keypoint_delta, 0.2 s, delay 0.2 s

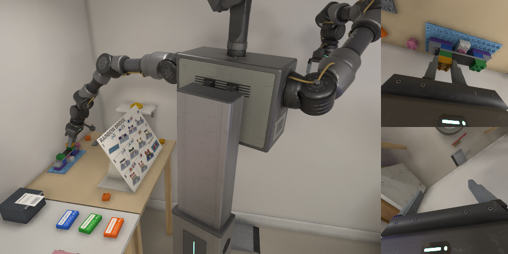R 608 341 1194, 0 100 0, -83 0 56, 110. L -644 744 1266, -39 92 4, -12 -1 -99, 31. Base. Camera 833, 1 45 89, 100 -1 0

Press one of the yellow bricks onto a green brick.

R500500500 L500499500499499485502499516 B500500500
